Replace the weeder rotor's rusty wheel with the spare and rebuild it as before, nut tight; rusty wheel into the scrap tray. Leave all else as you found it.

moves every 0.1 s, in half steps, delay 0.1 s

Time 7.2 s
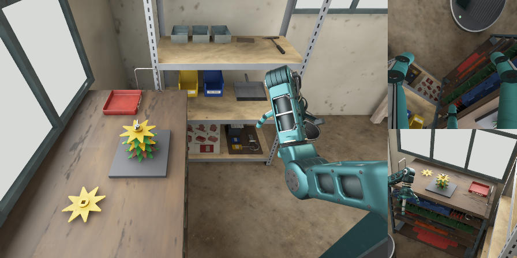C542 R576632387500600500403500474148t500416653i573542653m427542653e569607326

hold
R500494500
R500482500e500482500
R500464500e500464500
R500450500e500452502
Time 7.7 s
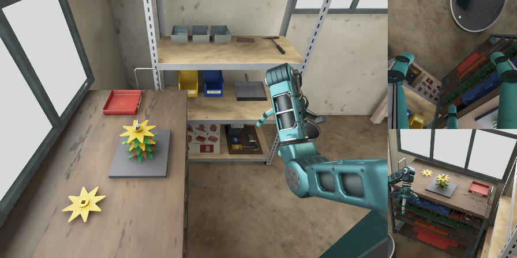C542 R576629387500600500403500474148t500416653i573542653m427542653e569606326

R500446498e500452502
R500448500e500454502
R500456500e500456500
R500466500e501460496
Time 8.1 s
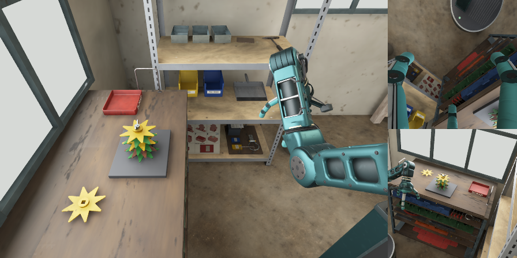C542 R576618387500600500403500474148t500416653i573542653m427542653e568596327

R500480500e501472494
hold
hold
hold
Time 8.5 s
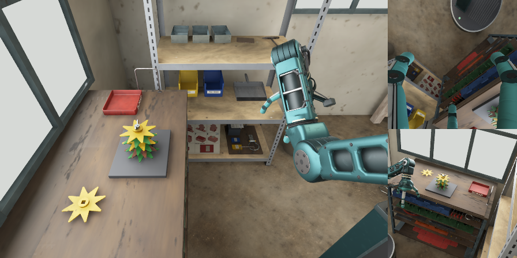C542 R576615387500600500404500474148t500416653i573542653m427542653e569590326

hold
hold
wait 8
R492500490500494500500t500501500i499500500m501500500
R482500478502484500500t500507500i494497500m506497500
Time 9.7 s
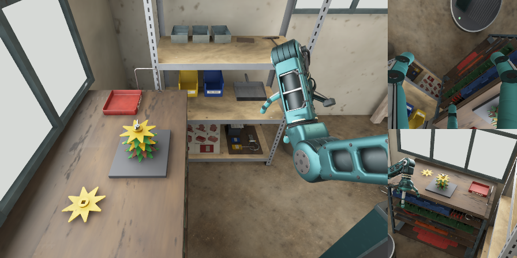C542 R576615387500600500403500474148t500416653i573542653m427542653e569590326

R463500457502470500500t500512500i490494500m510494500
R446500440504458501500t500511500i490494500m510494500
R432500425504450501500t500509500i491495500m509495500
R425500418502446500500t500506500i491495500m509495500
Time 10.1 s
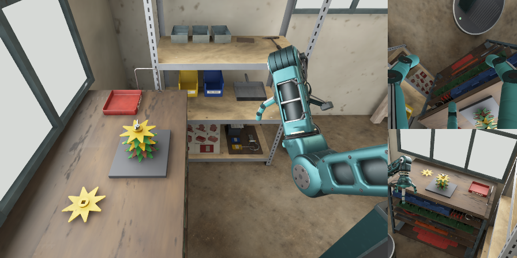C542 R569615380500600502410500456130t500427653i563537653m437537653e567595318

R424500415500446500500t500505500i491495500m509495500
R424500415500446500500t500505500i491495500m509495500
R424500415500448502500t500506500i491495500m509495500
R422500415500450502500t500508500i491495500m510495500
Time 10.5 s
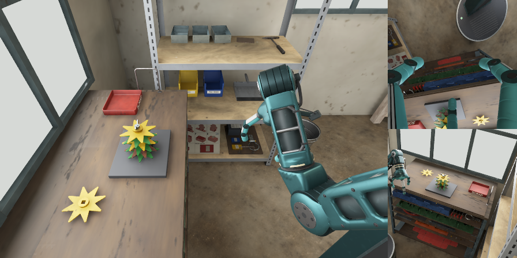C542 R553615362499600503434502425110t500434653i553531653m447531653e564601303

R422500415500452500500t500508500i490494500m510494500
R422500415498454500500t500508500i490494500m510494500
R422500415498454502500t500508499i490494495m510494494
R424500415498456502500t500508500i490494490m510494490
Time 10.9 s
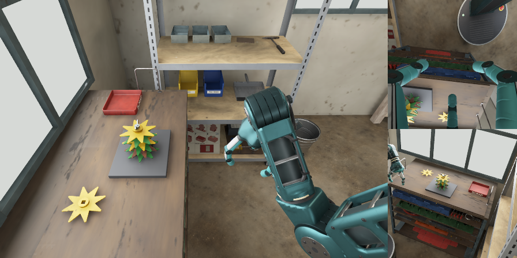C542 R537615345499600503464503407087t500443653i543525653m458524653e563604292

R424502415498458502500t500508500i490494486m510494486
R422500415498458502500t500511495i490494488m510494488
R421500417498460502500t500512491i492495493m508495493
R419500417500460500500t500512488i497498497m503498497
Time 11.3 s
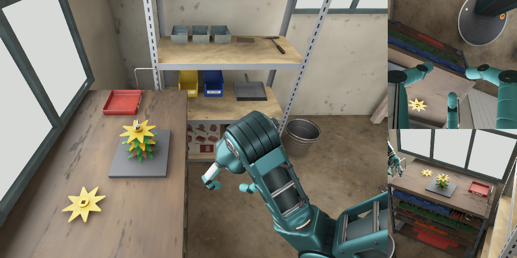C542 R521615327498600502495502400059t500454652i529517640m471517639e561605285

R420502415498462500500t500512488i498499499m503498499
R420500415496462497500t500510492i498499499
R420500415496464497500t500506500i493496497m506496497
R421500417498464500500t500494505i499499500m501500500
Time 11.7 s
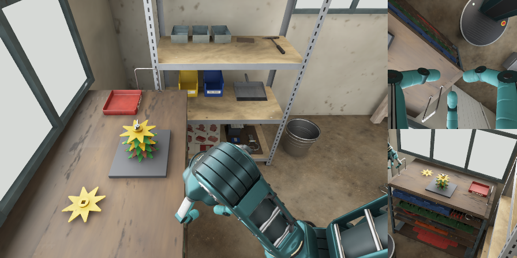C542 R504615309499600501523502403042t500470638i525514637m476514636e555604281

R421500417498466500500t500497500
R421500417498466500500t500501496
R427500420498468500500
R435500430498472500500t500504498
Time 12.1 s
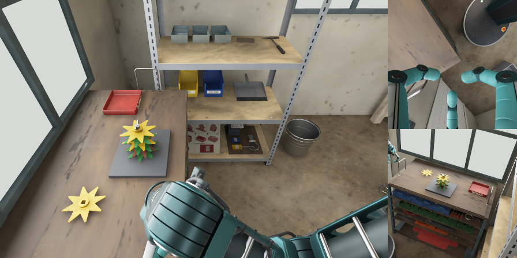C542 R488615292500600500547500412040t500468638i523513636m477513636e546601276

R452498449500480500500
R471498468500488502500t500502500
R488500486
hold
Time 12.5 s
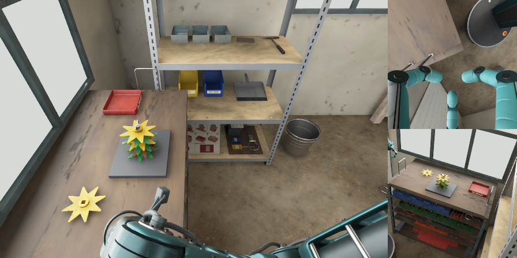C542 R477615281501600501560500420038t500472636i524514637m477513636e539598272

hold
hold
R498500500 B500500497
B500500491
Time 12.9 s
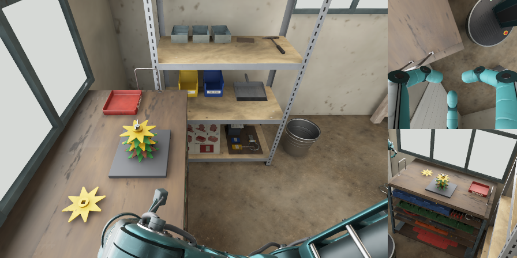C542 R477615280500600500561500420038t500473636i524514637m477513636e539598271

B500500484
B500500477
R502500502 B500500471
B500500464
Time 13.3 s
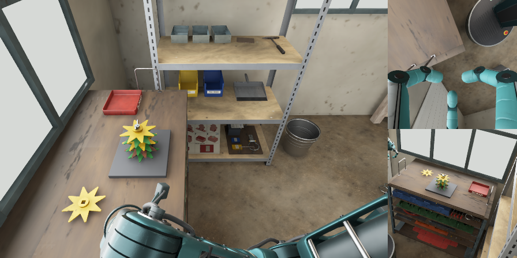C542 R477615283500600500558500419038t500473636i524514637m477513636e539598274

R500500502 B500500458
B500500452
B500500447
B500500442
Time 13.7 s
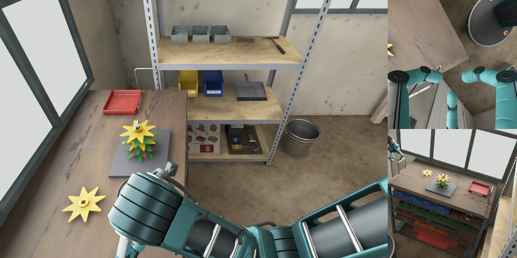C542 R478615299500600500547500412038t500473636i524514637m477513636e538598281

R502500502 B500500438
B500500433
B500500429
B500500424
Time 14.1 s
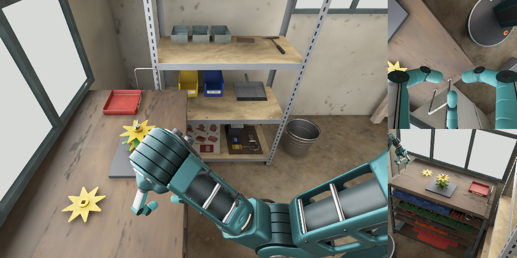C542 R483615320500600500531500405038t500473636i524514637m477513636e539598291

B500500421
B500500418
B500500416
B500500414
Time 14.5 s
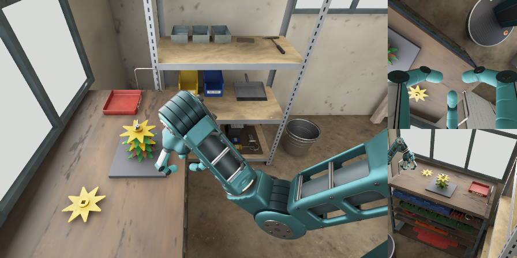C542 R495615344500600500509500400038t500473636i524514637m477513636e543598304

B500500412
B500500411
B500500410
B500500410
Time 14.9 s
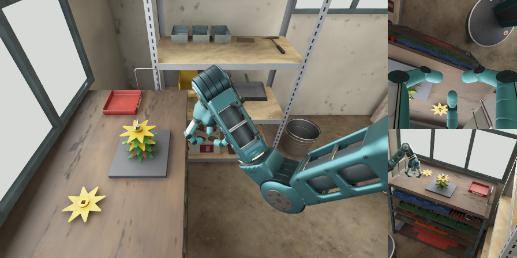C542 R514615368500600500484500401038t500473636i524514637m477513636e551598316

B500500411
B500500412
B500500414
B500500416
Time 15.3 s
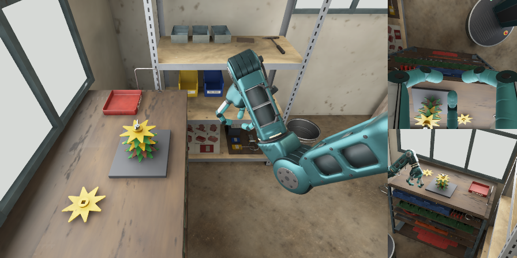C542 R539615386500600500459500409038t500473636i524514637m477513636e561598327

B500500419
B500500422
B500500425
B500500429
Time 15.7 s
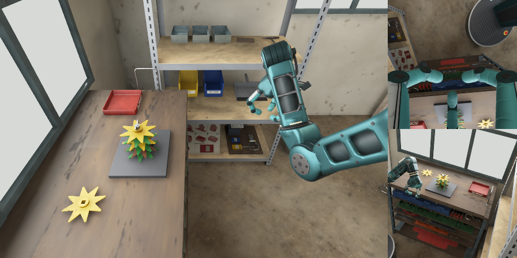C542 R566615397500600500439500421038t500473636i524514637m477513636e573598334

B500500434
B500500438
B500500443
B500500448
